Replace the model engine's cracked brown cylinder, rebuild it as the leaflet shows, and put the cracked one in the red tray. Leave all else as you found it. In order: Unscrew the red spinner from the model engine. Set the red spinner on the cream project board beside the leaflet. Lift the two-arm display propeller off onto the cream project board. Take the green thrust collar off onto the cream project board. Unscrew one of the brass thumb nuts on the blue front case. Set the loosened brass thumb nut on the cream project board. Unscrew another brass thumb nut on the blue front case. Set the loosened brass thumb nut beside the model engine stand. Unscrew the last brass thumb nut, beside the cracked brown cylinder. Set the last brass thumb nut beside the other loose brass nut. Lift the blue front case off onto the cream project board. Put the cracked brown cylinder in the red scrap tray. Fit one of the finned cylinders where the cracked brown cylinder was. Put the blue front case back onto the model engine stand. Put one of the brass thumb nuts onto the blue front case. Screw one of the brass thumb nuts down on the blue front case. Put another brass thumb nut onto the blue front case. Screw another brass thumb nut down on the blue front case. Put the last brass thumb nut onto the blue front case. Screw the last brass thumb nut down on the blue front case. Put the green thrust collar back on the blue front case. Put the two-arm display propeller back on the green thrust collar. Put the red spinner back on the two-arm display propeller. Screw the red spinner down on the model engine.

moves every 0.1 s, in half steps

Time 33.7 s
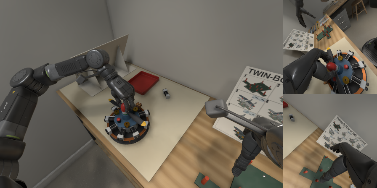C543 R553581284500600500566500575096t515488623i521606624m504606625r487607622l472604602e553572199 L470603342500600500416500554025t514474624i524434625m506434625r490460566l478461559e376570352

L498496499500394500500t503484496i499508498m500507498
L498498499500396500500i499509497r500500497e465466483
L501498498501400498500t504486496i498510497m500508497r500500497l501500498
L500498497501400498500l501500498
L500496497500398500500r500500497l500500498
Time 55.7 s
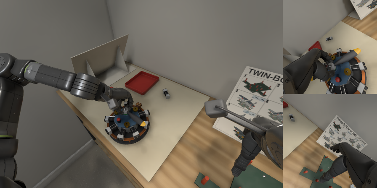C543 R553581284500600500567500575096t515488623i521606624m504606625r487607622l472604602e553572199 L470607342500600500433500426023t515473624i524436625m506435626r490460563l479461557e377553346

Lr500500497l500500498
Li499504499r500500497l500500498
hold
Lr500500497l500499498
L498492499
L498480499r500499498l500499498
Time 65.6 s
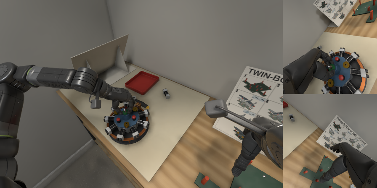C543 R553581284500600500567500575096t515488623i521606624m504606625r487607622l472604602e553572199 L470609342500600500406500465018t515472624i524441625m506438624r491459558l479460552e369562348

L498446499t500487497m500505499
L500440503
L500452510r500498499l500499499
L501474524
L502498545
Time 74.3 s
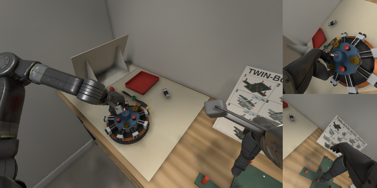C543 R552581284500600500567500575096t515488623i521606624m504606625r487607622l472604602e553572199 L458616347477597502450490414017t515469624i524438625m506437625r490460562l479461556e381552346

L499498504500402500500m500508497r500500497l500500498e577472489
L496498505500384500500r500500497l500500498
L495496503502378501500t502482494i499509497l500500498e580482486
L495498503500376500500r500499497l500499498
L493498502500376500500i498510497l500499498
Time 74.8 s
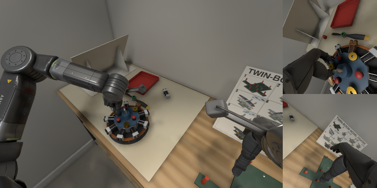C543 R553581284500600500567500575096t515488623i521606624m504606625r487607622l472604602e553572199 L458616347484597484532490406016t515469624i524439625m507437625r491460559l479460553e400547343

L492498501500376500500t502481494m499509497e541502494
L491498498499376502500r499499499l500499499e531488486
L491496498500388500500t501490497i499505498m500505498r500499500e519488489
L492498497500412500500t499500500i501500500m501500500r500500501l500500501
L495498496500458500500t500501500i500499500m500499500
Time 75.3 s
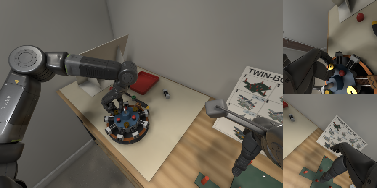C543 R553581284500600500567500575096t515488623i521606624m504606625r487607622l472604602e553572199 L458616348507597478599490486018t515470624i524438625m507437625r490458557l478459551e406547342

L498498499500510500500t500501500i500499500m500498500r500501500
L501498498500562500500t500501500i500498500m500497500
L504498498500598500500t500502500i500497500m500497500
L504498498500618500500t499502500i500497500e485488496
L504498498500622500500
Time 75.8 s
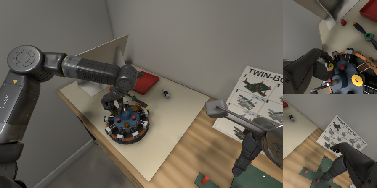C543 R553581284500600500567500575096t515488623i521606624m504606625r487607622l472604602e553572199 L458616347495597477578490439025t515474624i524434625m507433625r491459557l478459552e405546341

L502498497500626500500i500499500r500500501e456488501
L501498496500624500500i500498500m500499500r500500502l500500502
L499498494500624500500t500494500i499505500m500505500r500500509l501502507
L499498494498624499500m500505500e413516513
L499498494498610499500m500505500
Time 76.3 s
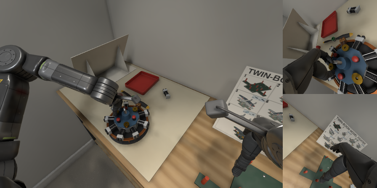C543 R553581284500600500566500575096t515488623i521606624m504606625r487607622l472604602e553572199 L458616347477597494481489402020t515471625i524436626m506436625r491460565l479461558e389546343

L498498496501586498500t500498500i500501500m500501500
Lt500490497i499505498m500504498r499500499l500500499
L498498499500490500500t501481494i499509497m499508497r499500497l500500497
L499498502499440502500t501476491i498511496m499510495
L499498504500402500500t501478492r500500497l501499497e578472488
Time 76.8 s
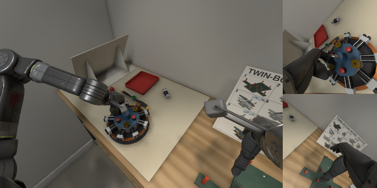C543 R553581284500600500567500575096t515488623i521606624m504606625r487607622l472604602e553572199 L458616347477597498461489408016t516469624i524438625m506437625r490460564l479461557e385548344

L496498505500382500500t501478492i498511497m500511496r500500497
L493496505500376500500l501499498e581484485
L492498504500374500500r500500497l500500498e570496489
L493498502502376501500e557502492
L492498501499378502500r500499497l500500498
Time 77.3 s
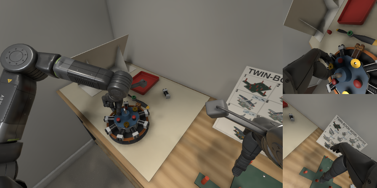C543 R553582284500600500567500575096t515488623i521606624m504606625r487607622l472604602e553572199 L458616347490597479561490422016t515469624i523438625m507437625r490460560l479460554e403545341

L490498500500376500500
L491498498500388500500t500489497i499506498m500506498r500500499e512512504
L492498497500412500500t500499500i499500500m500501500r500501501l500500501e503506502
Lt500501500i500499500m500499500
L498498496498512499500t500501500i500498500m500498500r500500501
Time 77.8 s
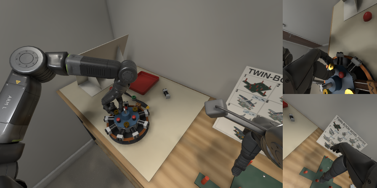C543 R553581284500600500566500575096t515488623i521606624m504606625r487607622l472604602e553572199 L458615348508597479599490492019t515471625i523437626m507436626r490460559l478460553e406547342

L501498498498562499500t500501500i500498500m500497500
L503498500500598500500t500501500i500497500m500497500
L504498498500616500500t499503499i500495500m500497500r500500502l500500502e488488496
L504498498501624498500r500501503
L502498497501626498500i500498500e458490502
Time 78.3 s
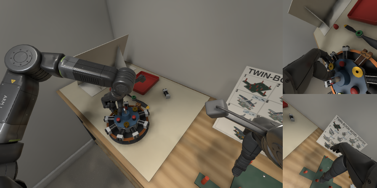C543 R553581284500600500566500575096t515488623i521606624m504606625r487607622l472604602e553572199 L458615347490597479563489423027t515474624i523432626m507432626r490460561l478460555e403545342

L501498496500624500500r500500502l500500502
L501498496500624500500t500495501i500506500m499506500r500499504l501501504e431506510
L501498493500624500500t500496501l501501504
L499498494501612498500t500495500i500506500m500506500
L497498495501586498500t500494500i500506500m500501500e429526510
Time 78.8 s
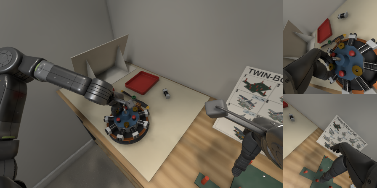C543 R553581284500600500567500575096t515488623i521606624m504606625r487607622l472604602e553572199 L458616347477597496471489405021t515472625i524436626m506436626r490460566l479461559e385548344

L498498496500556500500t500494499i500504499m500503499
L498498496500526500500t501486496i499507497m500506497r500500498l500500498
Lt501483494i498509496m500508496r500500497
Ll501500497
Lt501483495i498511497m500509497r500500497
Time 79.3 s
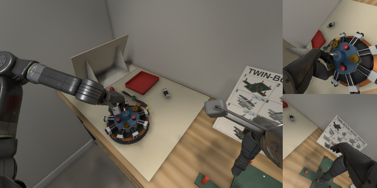C543 R553581284500600500567500575096t515488623i521606624m504606625r487607622l472604602e553572199 L458616347477597505441490420017t515470624i524437625m506438625r490460563l479461557e379551345

L498496499500496500500t502484495i499510497r500500497l501499497
L500496500500476500500t501485496m499508498r500500497
L500498500500450500500i499509498r500500497l500500498
L499498502499416502500t501486496m499507497r500500497l500500498e570470489
L498498503499390502500i498508498l500500498
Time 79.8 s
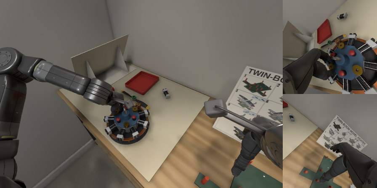C543 R553581284500600500567500575096t515488623i521606624m504606625r487607622l472604602e553572199 L458616347478597494480489403017t514470625i525438626m506439626r490460559l479460553e386548344

L498498503500378500500t502485496r500499498l500499498
L495498503500376500500e576492488
L493498502500376500500t503484495i498509497m500508497l500499499
L493498502500376500500r499499499l500499499
L493498499500376500500m500507497e536512500
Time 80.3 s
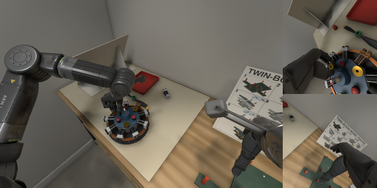C543 R553581284500600500566500575096t515488623i521606624m504606625r487607622l472604602e553572199 L458616347495597478577489437017t515470625i524438626m506439626r490459557l478459551e403546342

L493498499500378500500t502488497i499507498m500505498
L494498498500400500500t500496499i500502499m500502499r501500500
L494498498499432502500t500501500i500499500m500499500l500501500
L498498499500486500500t500501500m500499500
L500498500498536499500t500501500i499498500m500498500e504494495
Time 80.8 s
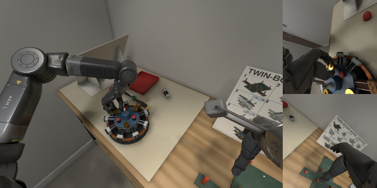C543 R553581284500600500567500575096t515488623i521606624m504606625r487607622l472604602e553572199 L458615347507597478599490486020t515472625i524436626m506437626r491458557l478459551e405548343

L503498500498582499500t500502500i500497500m500497500
L503498500500608500500t500505500i500494500m500494500r499501502l501500501
L504498498501622498500t500504500i500496500r500503503l501502503e481490498
L502498497501624498500t500501500r499501506l501501505
L502496494501624498500i499501500r500500504e452492503
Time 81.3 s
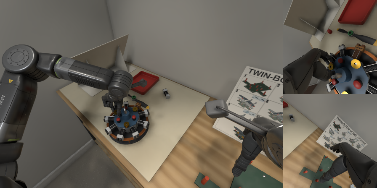C543 R553581284500600500567500575096t515488623i521606624m504606625r487607622l472604602e553572199 L458616347488597480554489416030t515476625i524431626m506431626r491461560l479461554e402546342

L501498496500624500500t500495500i500505500m501504500r500499506l500500506
L499498494500626500500t500493500i500507500m501506500r500500504e423510511
L499500494500620500500i500507500m500506500
L498498493501598498500t500499499i500507499m500506499
L498498496501570498500t500496499i499504499m500503499
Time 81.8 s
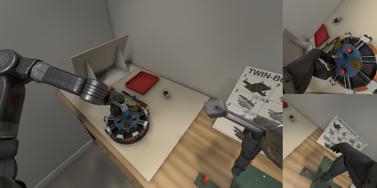C543 R553581284500600500566500575096t515488623i521606624m504606625r487607622l472604602e553572199 L458615347477597502451490413019t515471625i524438626m506437626r490460566l479461560e383549345

L498498499500516500500t500490497i499504498m500505497r500499498l500500498e486504502
L497498500499464502500t500484496i499506498m499506497r500500497
L498498503499418502500t500488497i499504499m500504498r500500497l501500497e567472489
L498498503500392500500m500505498r500500497l501499497
L496496505500378500500i499505498r500500497e585480486
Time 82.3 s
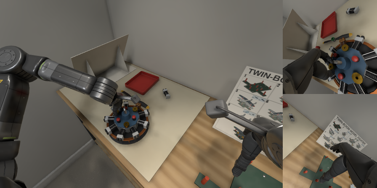C543 R553581284500600500567500575096t515488623i521606624m504606625r487607622l472604602e553572199 L458616347479597489501489401017t515469624i524438626m507436625r490460562l479460556e391547344

L493498505500376500500r500500497l500500498
L493498502502376501500t501490497r500500497l500500498
L492498501502374501500e552508495
L492498501500374500500r500499497l500499498
L490496500500380500500t500492498i499504499m500504498r500499499e519510502
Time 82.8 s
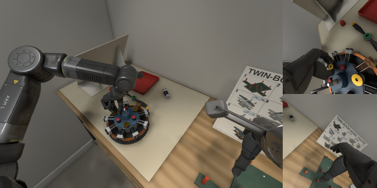C543 R553582284500600500567500575096t515488623i521606624m504606625r487607622l472604602e553572199 L458616348500597477589490455017t515469624i524438625m507436625r490459558l479460553e405547342

L491496498500402500500t500497500i500501500m500501500r500500501l501500500e508508503
L494496498500432500500t500501500i500499500m500499500l500501501
L497498498500484500500i500498500m500498500
L501498498500534500500t500501500i500498500m500498500
L503498500500580500500t500501500i500497500m500497500
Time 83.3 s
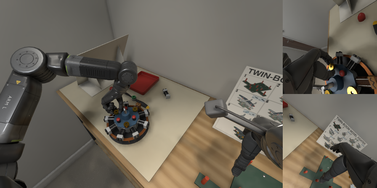C543 R553581284500600500567500575096t515488623i521606624m504606625r487607622l472604602e553572199 L458615347504597477596490475022t515472625i525436625m507434625r491460559l478460554e406548343

L503498500500610500500t500503500i500496500m500497500e494488495
L504498498500622500500i500497500
L504498495500626500500i500498500r500500501l500500501
L501500496498624499500r500500502l500500503e451496504
L501498496498624499500t500495500i499503500m499503500r499500507l501501506
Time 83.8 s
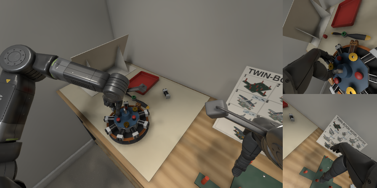C543 R553581284500600500567500575096t515488623i521606624m504606625r487607622l472604602e553572199 L458616347482597485525489404028t515474625i524432625m507432625r491460561l478461556e399546343

L501498496500624500500t500493500i499505500m499505500
L499496494501620498500i499505500m500505500r500500504e413522513
L497498495501598498500t500499500i500505500m500505500
L495498496500570500500i500505500m500501500
L497500500500516500500t499494498i500502499m500502499
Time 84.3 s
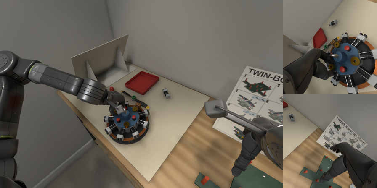C543 R553581284500600500567500575096t515488623i521606624m504606625r487607622l472604602e553572199 L458615347477597504445490417019t516471625i524438626m506436626r490460566l479461560e381551345

L499500502498464499500t500488497i499503498m500504498r500500498l500499498e529486495
L499500502498418499500t500483495i499505498m500506497r500500497l501500497
L496498505499390502500t501483495i499506498m500507497l501500497
L496498505499378502500r500500497l501500497e587482487
L493498505502374501500t502484495r500500497
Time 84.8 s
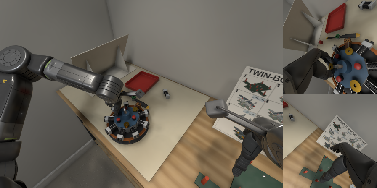C543 R553582284500600500567500575096t515488623i521606624m504606625r487607622l472604602e553572199 L458615347482597485522489403017t515469625i524438625m507437625r490460562l479461556e395547343

L492498504502376501500r500500497l500500497e564496490
L492498501500376500500r500500497e549506496
L492498501500376500500
L490498500500380500500t501488497i499505499m499505498l500500499
L491498498500400500500t500496499i500502499m500502499r500500501e506512505
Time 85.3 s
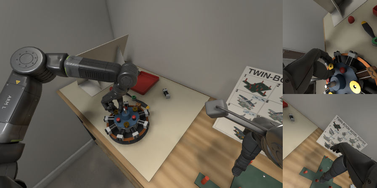C543 R553581284500600500567500575096t515488623i521606624m504606625r487607622l472604602e553572199 L458615348504597477596490473017t516469625i524438625m506437625r491460559l479461553e405548343

L494498498500426500500t500501500i500499500m500499500l500500501e500506503
L495498496500460500500t500501500
L497498498t500501500i500498500m500498500
Lt500502500i500497500m500497500
L500498500500500500500t500503500i500496500m500496500
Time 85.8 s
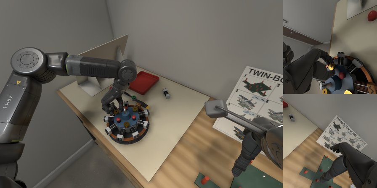C543 R553581284500600500567500575096t515488623i521606624m504606625r487607622l472604602e553572199 L458615347509597479599490497024t515473625i524435625m507434625r491460560l479461554e405549343

Lt500503499i500497500
Lm500499500r500500502l500500502
L497498500500514500500t500501500
L500498500498536499500i499499500
L501498498498568499500r500500502l500500502
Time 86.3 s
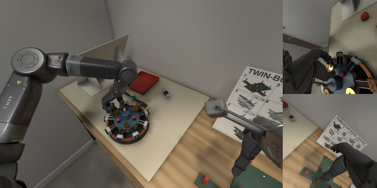C543 R553581284500600500567500575096t515488623i521606624m504606625r487607622l472604602e553572199 L458615348507597478599490487028t515475624i524433625m507432625r491460562l479461556e405549343

L503498500500598500500e499490494
L503498500501616498500r499500502
L504498495501622498500r499500502l501500502e471486498
L502498494500624500500
L501498496500624500500r500500502l500500501
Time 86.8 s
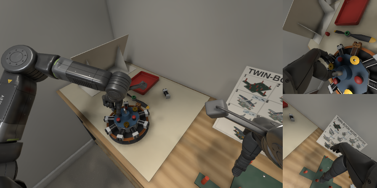C543 R553581284500600500566500575096t515488623i521606624m504606625r487607622l472604602e553572199 L458615347484597483535489407028t515475625i524432625m507432625r490460565l479461559e400546342

L501498496500624500500t500494500i500503500m500505500e430508511
L499498494501624498500
L499498494501610498500t500494500i500504501m500505500e419520510
L498498496500588500500t499500499i500504500m500505500
L497498498500542500500t499500499i500505500m499500500
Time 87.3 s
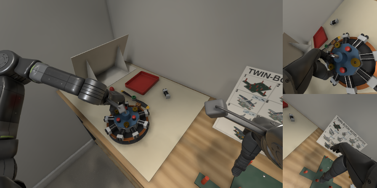C543 R552581284500600500566500575096t515488623i521606624m504606625r487607622l472604602e553572199 L458615347477597503446490416020t516472625i524436626m507437626r490460566l478461559e382550345

L497500500500490500500i500506500
L499498502500440500500t500493499i500502499m500503499r500499499
L499498502500402500500t501488497i499504498m500506498r500500497l501499498e577474489
L498498503500382500500t502490499i499502499m500504499
L496498505500374500500t503491498i499503499r500500497l501499497e582484486
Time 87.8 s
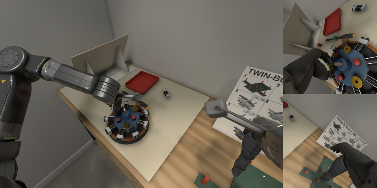C543 R553581284500600500567500575096t515488623i521606624m504606625r487607622l472604602e553572199 L458615347481597488511490401018t514470625i524437626m506437625r490460564l479460557e393547344

L495498503500374500500t503490497i499505498m500505498r500500497
L495498503500374500500t503488497m500506498r500500497l500500498e557500492
L493498502499376502500t503487496i499506498r500500497l500500498
L492498501500376500500t503486496i499507498m500507497r500500497l500500498
L493498499500388500500t502493498i499504499m500504498r500500499l500500499e513510503
